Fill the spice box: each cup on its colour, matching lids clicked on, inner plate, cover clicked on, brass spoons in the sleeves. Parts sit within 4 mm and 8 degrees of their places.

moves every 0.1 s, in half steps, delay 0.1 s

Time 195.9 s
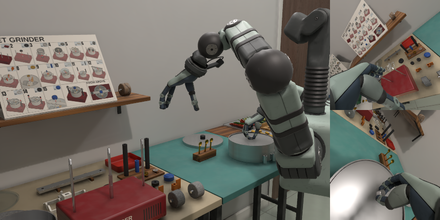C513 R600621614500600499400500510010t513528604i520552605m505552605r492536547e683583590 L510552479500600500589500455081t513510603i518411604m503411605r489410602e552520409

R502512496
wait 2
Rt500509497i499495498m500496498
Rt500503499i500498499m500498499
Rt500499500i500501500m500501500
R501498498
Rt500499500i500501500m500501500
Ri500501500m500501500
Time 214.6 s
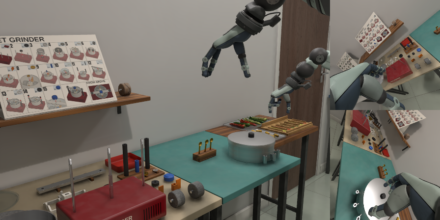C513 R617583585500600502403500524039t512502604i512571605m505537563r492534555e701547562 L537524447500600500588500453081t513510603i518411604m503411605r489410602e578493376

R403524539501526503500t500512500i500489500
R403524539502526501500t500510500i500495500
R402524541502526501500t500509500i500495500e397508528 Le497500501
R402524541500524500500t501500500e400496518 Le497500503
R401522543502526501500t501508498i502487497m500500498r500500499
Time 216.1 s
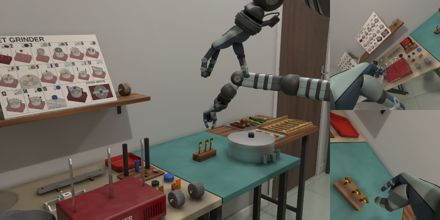C513 R549607614501600500432501574010t513523604i513555605m505537562r492534555e627552567 L537524446500600500588500453081t513510603i518411604m503411605r489410602e578493376

hold
hold
hold
hold
hold
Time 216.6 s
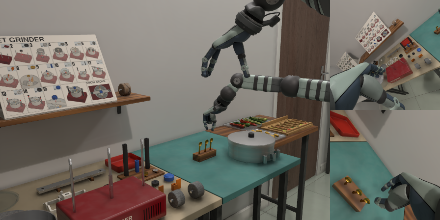C513 R549609614500600500432500574011t513523604i513556605m505537563r492534555e627553567 L537524446500600500588500453081t513510603i518411604m503411605r489410602e578493376

hold
hold
R503498497
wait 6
R505516494
R507536490e509528504
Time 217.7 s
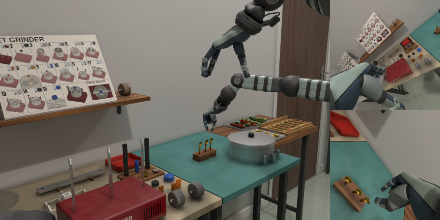C513 R549609614500600500432500574011t513523604i513556605m505537563r492534555e627553567 L537524446500600500588500453081t513510603i518411604m503411605r489410602e578493376

R508552488e508536501
R504554491
R504544495
R502532495
R502516496
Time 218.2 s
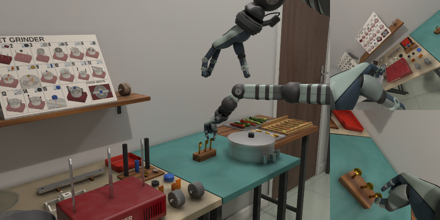C513 R550621613500600500432500574011t513523604i513556605m505537563r492534555e629560567 L537524446500600500588500453081t513510603i518411604m503411605r489410602e578493376

hold
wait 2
Rt500504500i500497500
Rt500505500i500495500
Rt500505500
Rt500505500i501495500
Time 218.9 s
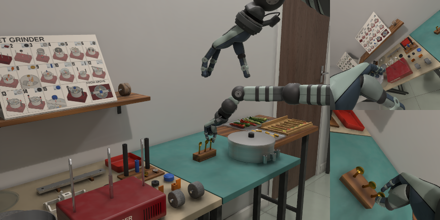C513 R550623613500600500432500574006t513526604i513553605m505537563r492534555e629561567 L537524446500600500588500453081t513510603i518411604m503411605r489410602e578493376

Rt500504500i501495500
Rt500504500i501495500
Rt500504500i501495500
Rt500502499i500498499
Rt500506498i500494498m500500498r500500499
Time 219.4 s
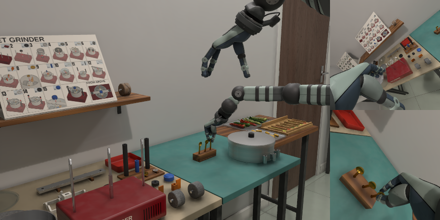C513 R550623613500600500432500574000t513530605i514548606m505537563r492534555e629561567 L537524446500600500588500453081t513510603i518411604m503411605r489410602e578493376

Rt501507497i501493497m500500497r500500497
Rt501508498i501492498
Rm500500497
Rm500500497r500500498
Rr500500498
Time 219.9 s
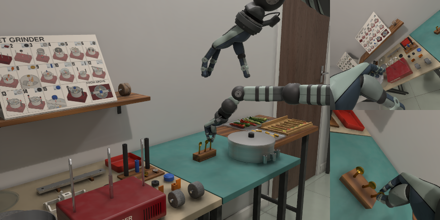C513 R550623613500600500432500574000t513531605i513547606m505537559r492534553e629561567 L537524446500600500588500453081t513510603i518411604m503411605r489410602e578493376

hold
R503494497i501493497m500500497r500500498
R503486497
R501476498
R501468498r500501499
R502466496
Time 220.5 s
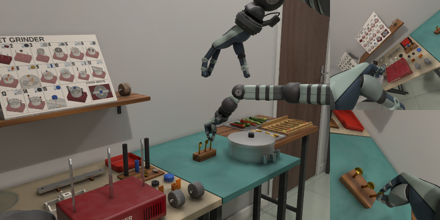C513 R550620613500600500432500574000t513531605i513547605m505537555r492534550e629560567 L537524446500600500588500453081t513510603i518411604m503411605r489410602e578493376

R503464497
R503458499
R505452498r500501499
R513436495
R530414492e523470513
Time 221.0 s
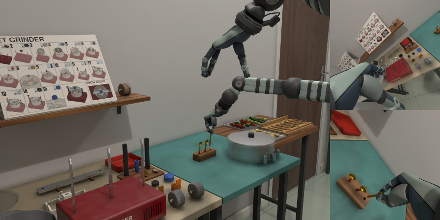C513 R551611613500600500432500574000t513531605i513547605m505537555r492535549e630555568 L537524446500600500588500453081t513510603i518411604m503411605r489410602e578493376

R556410488
R582426484
R600450482
R611472478e611484517
R614490477498498499500e614482510
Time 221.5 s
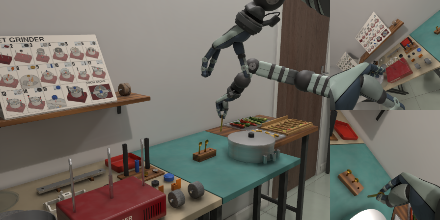C513 R566592610500600501432499574000t513531605i513547605m505537555r492536548e646549573 L537524446500600500588500453081t513510603i518411604m503411605r489410602e578493376

R615500475e614490501
R615502475
R615500475
R612498476
R612498476
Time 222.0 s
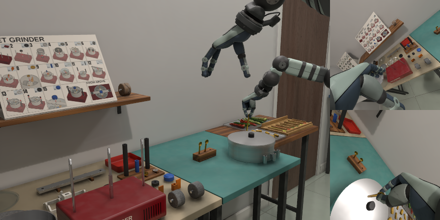C513 R596592605500600500432500573000t513531605i513547605m505537555r492536548e676548573 L537524446500600500588500453081t513510603i518411604m503411605r489410602e578493376

R612508476
R611522478
R594538481e589516450
R567552484e566508455
R540554490
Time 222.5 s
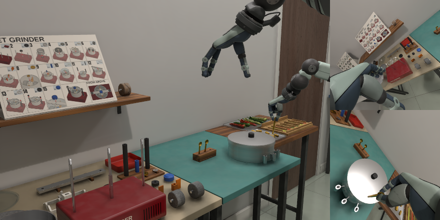C513 R623596600500600500432500573000t513531605i513547605m505537555r492536548e702553562 L537524446500600500588500453081t513510603i518411604m503411605r489410602e578493376

R518544495
R505526498
hold
hold
hold
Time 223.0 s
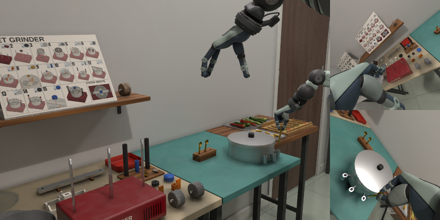C513 R629606599500600500432500573000t513531605i513547605m505537555r492536548e708553557 L537524447500600500588500453081t513510603i518411604m503411605r489410602e578493376

hold
hold
R499498497
hold
R499498497
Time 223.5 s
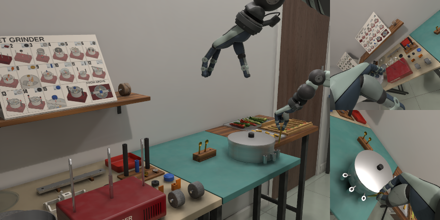C513 R629606599500600500432500573000t513531605i513547605m505537555r492536548e708553557 L537524447500600500588500453081t513510603i518411604m503411605r489410602e578493376

R499498497
hold
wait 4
R503518497
R506534496
R506534496
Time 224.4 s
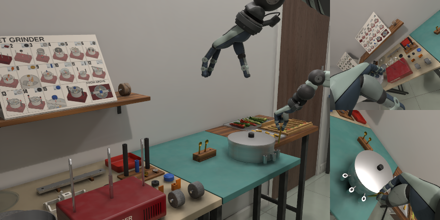C513 R628607599500600500432500573000t513531605i513547605m505537555r492536548e708554558 L537524446500600500588500453081t513510603i518411604m503411605r489410602e578493376

R503522497
R501514498
R500510500
R499508502
R498508504
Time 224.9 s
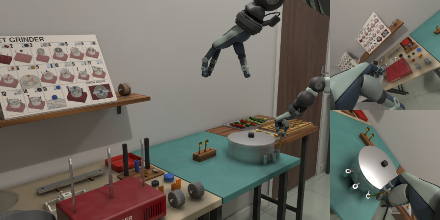C513 R629614599500600500432500573000t513531605i513547605m505537555r492536548e709554557 L537524447500600500588500453081t513510603i518411604m503411605r489410602e578493376

R500508500
R501506498
hold
hold
hold
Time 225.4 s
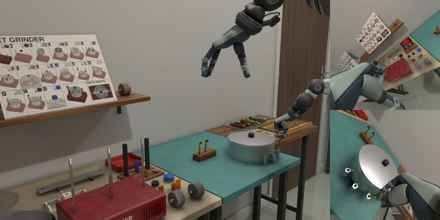C513 R629616600500600500432500573000t513531605i513547605m505537555r492536548e708554557 L537524447500600500588500453081t513510603i518411604m503411605r489410602e578493376

R497502501494500495500
R492510507487500490500
R490516508485500489500
R492518507489500491500
R497518503494500493500
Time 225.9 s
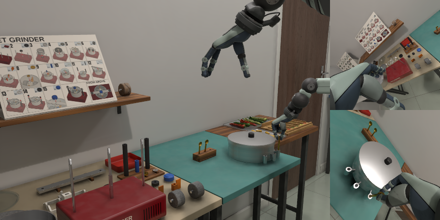C513 R628618601507599492432510573000t513531605i513547605m505537555r492536548e703553561 L537524447500600500588500453081t513510603i518411604m503411605r489410602e578493376

R501514498
R502508496
hold
hold
hold
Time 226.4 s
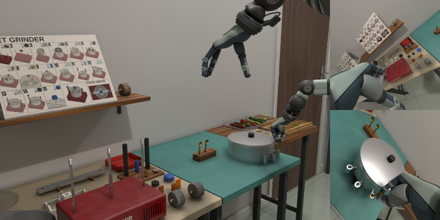C513 R627621601509599490432513572000t513531605i513547605m505537555r492536548e701553563 L537524446500600500588500453081t513510603i518411604m503411605r489410602e578493376

Rt500504499i500497499
Rt500499500i500499500
Ri500501500
Rt500499500
Ri500501500
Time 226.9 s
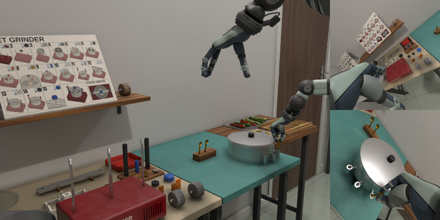C513 R627621601509599490432513572000t513529605i513548606m505537555r492536548e701553563 L537524447500600500588500453081t513510603i518411604m503411605r489410602e578493376

Rt500499500i500502500
Rt500497500i499504500
Ri499505500
hold
R501498498i499506500
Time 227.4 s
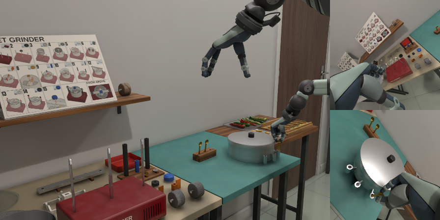C513 R627621601509599490432513572003t512527605i513548605m505537555r492536548e701553563 L537524446500600500588500453081t513510603i518411604m503411605r489410602e578493376

hold
R501496498i499506501
hold
R501494498i499506502
R499484497
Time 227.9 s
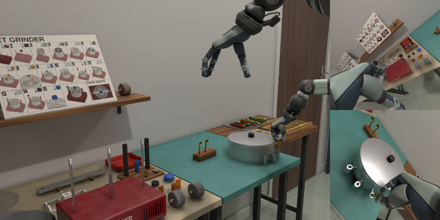C513 R628621601509599490432513572005t512526605i513551605m505537555r492536548e701553563 L537524446500600500588500453081t513510603i518411604m503411605r489410602e578493376

R499464497
R492436499
R483412499t500501500i500498500m500499502r500499503
R462404501t500497499i500500499m500500504r500499504
R440414501501500503500r500498505
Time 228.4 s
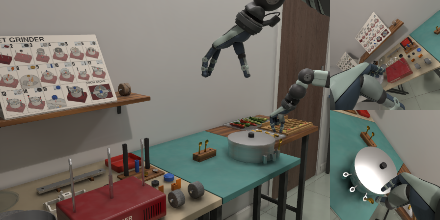C513 R625606602508599491432513573006t512526605i512555606m505536555r492535549e699553564 L537524447500600500588500453081t513510603i518411604m503411605r489410602e578493376

R417436504503502503500t500497500m500500502r500499504
R401460505504502502500m500500502r500499503
R392480506505502502500m500500502r500500502
R386492505505502504500
R388498504505502504500m500500502
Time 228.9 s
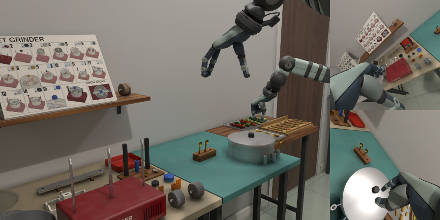C513 R601595603506600493433509574010t512523605i512556605m505536559r492534555e679548572 L537524447500600500588500453081t513510603i518411604m503411605r489410602e578493376

R390500505505502502500e402476508
R389498507505502502500m500500502
R387496506505502504500
R388500504505502504500
R390502505505502504500
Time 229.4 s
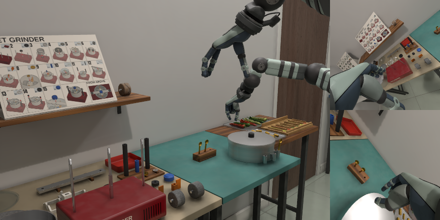C513 R572595605503600496434505575010t512523605i512556605m506536562r492534555e653542574 L537524446500600500588500453081t513510603i518411604m503411605r489410602e578493376

R392510506506502505500
R395524505506502505500
R411540503
R437554502504502502500
R466554502
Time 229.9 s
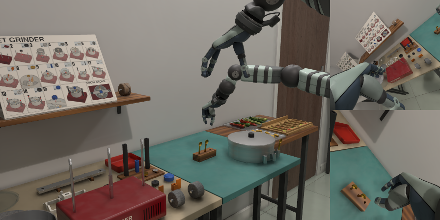C513 R545601607501600499435501576010t512523605i512556605m506536562r492534555e626543566 L537524446500600500588500453081t513510603i518411604m503411605r489410602e578493376

R488542501
R500524500
R503510499
hold
hold
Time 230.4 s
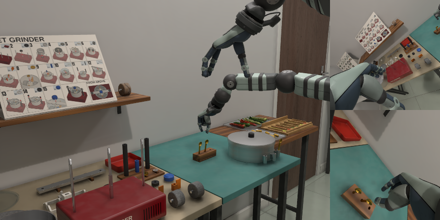C513 R542609607500600500436500577010t512523605i512556605m506536562r492534555e620548563 L537524446500600500588500453081t513510603i518411604m503411605r489410602e578493376

hold
hold
hold
R505498498
hold
hold
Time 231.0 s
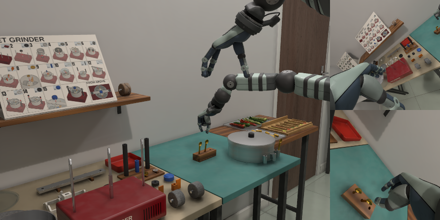C513 R542609607500600500436500577010t512523605i512556605m506536562r492534555e620548563 L537524446500600500588500453081t513510603i518411604m503411605r489410602e578493376

hold
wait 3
R508516497e500518504
R512536497
R514552498
R509552500
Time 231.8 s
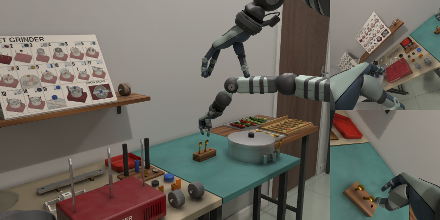C513 R543614607500600500436500577010t512523605i512556605m506536562r492534555e622551564 L537524446500600500588500453081t513510603i518411604m503411605r489410602e578493376

R505544498
R503530497
R502514496
hold
hold
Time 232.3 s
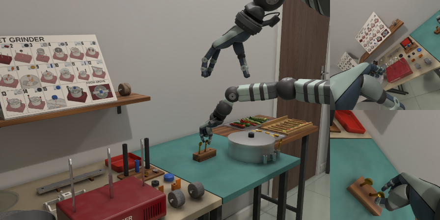C513 R544623607500600500436500577010t512523605i512556605m506536562r492534555e622555564 L537524446500600500588500453081t513510603i518411604m503411605r489410602e578493376

hold
Rt500504500i500497500
Rt500506500i500496500
Ri500496500
Rt500506500i500495500
Rt500505500i500496500
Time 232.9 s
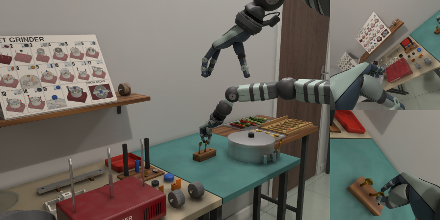C513 R544623607500600500436500577003t512528605i513552605m506536562r492534555e622555564 L537524446500600500588500453081t513510603i518411604m503411605r489410602e578493376

Rt500505500i500495500
Rt500506500i500495500
Rt500503499i500498499
Rt501507497i501494497m500500499r500500499
Rt501507497i501493497m500500497r500500497
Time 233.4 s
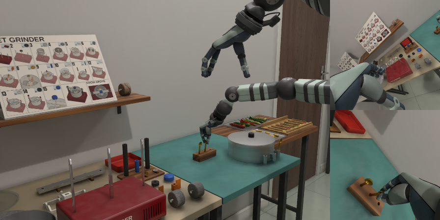C513 R544623607500600500436500577000t512532605i513549606m506536562r492534555e622555564 L537524446500600500588500453081t513510603i518411604m503411605r489410602e578493376

Rt501508497i501491497
Ri501492498m500500497
Rm500500497r500500498
Rr500500498
hold
R503494499m500500497r500501498
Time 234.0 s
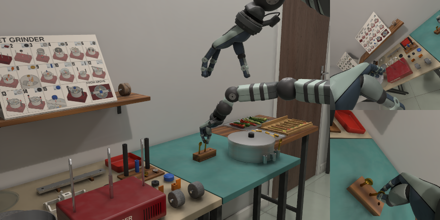C513 R544623607500600500436500577000t512533604i513548605m506537557r492534551e622555564 L537524446500600500588500453081t513510603i518411604m503411605r489410602e578493376

R503486499
R503478499
R502470496
R502464496m500501499r500501499
R501462498
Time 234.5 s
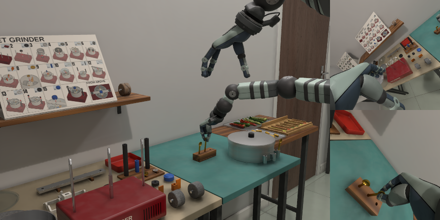C513 R544619607500600500436500577000t512533604i513548605m506537555r492535549e622553564 L537524446500600500588500453081t513510603i518411604m503411605r489410602e578493376

R504460500
R505450498
R515434496
R530414492
R555412485e557466524
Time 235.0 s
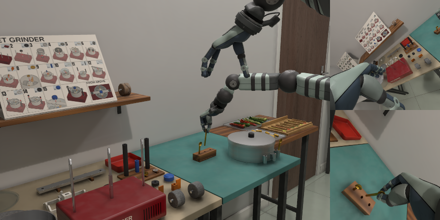C513 R545607607500600500436500576000t512533604i513548605m506538554r492536548e624547565 L537524446500600500588500453081t513510603i518411604m503411605r489410602e578493376

R580426479500498500500
R600452477498496499500
R610474475
R613490474
R612496472500498500500
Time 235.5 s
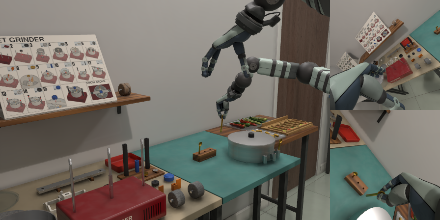C513 R566592603500600500434500575000t512533604i513548605m506538554r492536548e647541573 L537524446500600500588500453081t513510603i518411604m503411605r489410602e578493376

R612500472
R613500470498498499500
R612500472498498499500
R614500472498498499500
R612508472
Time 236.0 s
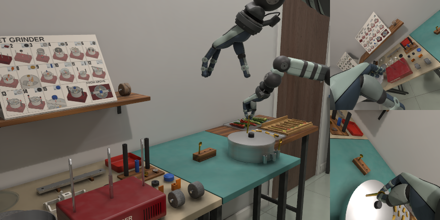C513 R595592596500600500433500574000t512533604i513548605m506538554r492536548e676545573 L537524446500600500588500453081t513510603i518411604m503411605r489410602e578493376

R609522473500496500500
R592538476
R566552481
R538552489
R518542495
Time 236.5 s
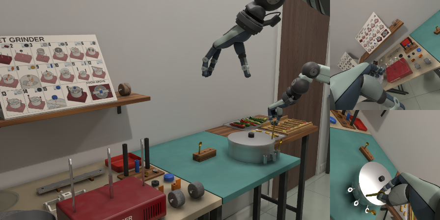C513 R620599591499600500432499573000t512533604i513548605m506538554r492536548e700555563 L538524446500600500588500453081t513510603i518411604m503411605r489410602e578493376

R505526498
hold
R502500496
R502498496
hold
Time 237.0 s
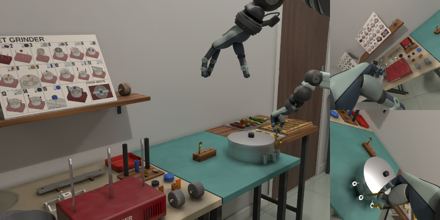C513 R622606590500600500432500573000t512533604i513548605m506538554r492536548e703557561 L537524447500600500588500453081t513510603i518411604m503411605r489410602e578493376

hold
hold
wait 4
R499498497
hold
hold
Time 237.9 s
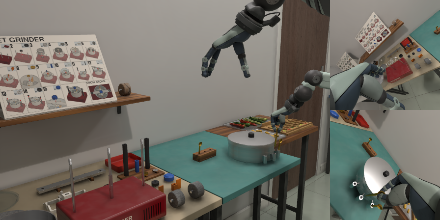C513 R621606590500600500432500573000t512533604i513548605m506538554r492536548e703557561 L537524446500600500588500453081t513510603i518411604m503411605r489410602e578493376

hold
R502498496
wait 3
R502516496
R503534493
R503534493
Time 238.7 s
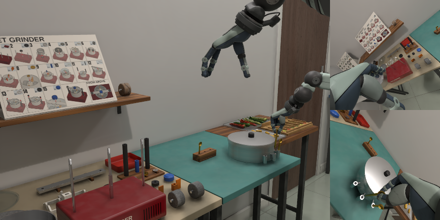C513 R622608590500600500432500573000t512533604i513548605m506538554r492536548e703557561 L537524446500600500588500453081t513510603i518411604m503411605r489410602e578493376

R502524496500500500500
R500514500
R499510502t502507498
R499508502
R499506502
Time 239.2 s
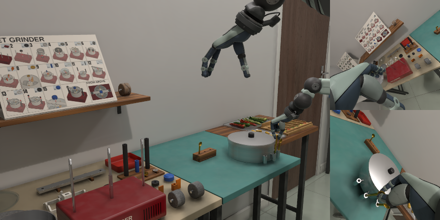C513 R622614590500600500432500573000t513533605i513548605m506538554r492536548e704558560 L537524447500600500588500453081t513510603i518411604m503411605r489410602e578493376

R500506500
R501506498
R502504496
hold
hold
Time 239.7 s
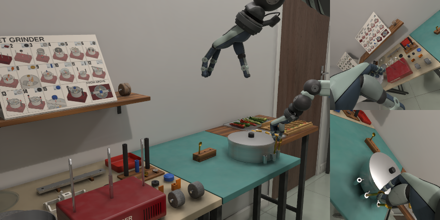C513 R622616590500600500432500573000t513532605i513548605m506538554r492536548e704558560 L537524447500600500588500453081t513510603i518411604m503411605r489410602e578493376

hold
R495502498499500493500
R487508499499500484500
R485516500499500482500
R489520500500500485500
R496520498
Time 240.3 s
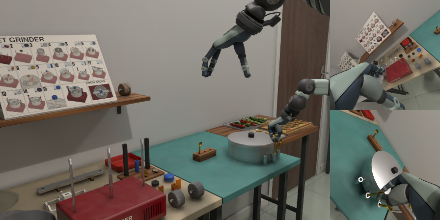C513 R620618591508600499432506573000t513532605i513548605m506538554r492536548e698555565 L537524447500600500588500453081t513510603i518411604m503411605r489410602e578493376

R502514496
R502508496
R502502496500500500500
hold
hold
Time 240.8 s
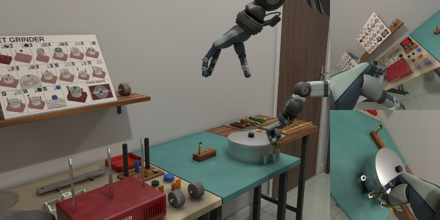C513 R619621590512599499432509573000t513532605i513548605m506538554r492536548e695555566 L537524446500600500588500453081t513510603i518411604m503411605r489410602e578493376

hold
hold
Rt500504499i500496499
Rt500501500i500499500
Rt500499500i500501500
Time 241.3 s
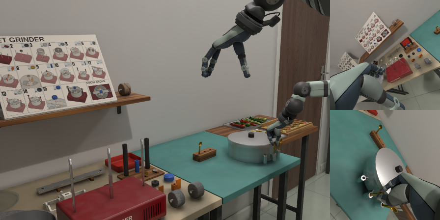C513 R619621590512599499432509573000t513532605i513548605m506538554r492536548e695555566 L537524446500600500588500453081t513510603i518411604m503411605r489410602e578493376

hold
Rt500499500i500502500
hold
Rt500497499i499505500
Ri499506500
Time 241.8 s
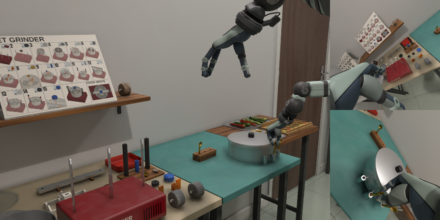C513 R619621590512599499432509573001t513529605i514548605m506538554r492536548e695555566 L537524446500600500588500453081t513510603i518411604m503411605r489410602e578493376

Ri499507500
Ri499507501
Ri499508501
R501496498
Ri499508502
R500494500i498508502
